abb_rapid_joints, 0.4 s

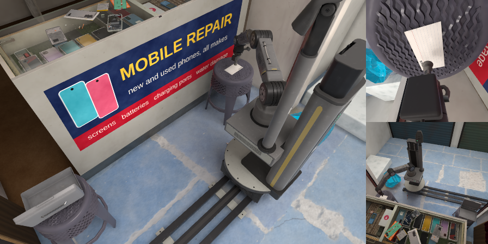R joints 38 68 4 61 -5 51 -123, 555 -361 490, 0 0 -100, 100 -1 0, 40. Torso joints 205. Base. Camera -296 890 1638, 48 -41 -78, -66 -75 -1
MoveAbsJ [38.4,68.4,4.3,61.3,-5.2,50.6,-122.9], vmax, fine, tool0;
g_MoveTo 40.0;
Set_torso [204.7];
Set_base [0.0,0.0,0.0];

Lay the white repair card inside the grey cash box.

MoveAbsJ [38.3,69.0,4.3,61.0,-5.3,50.2,-122.9], vmax, fine, tool0;
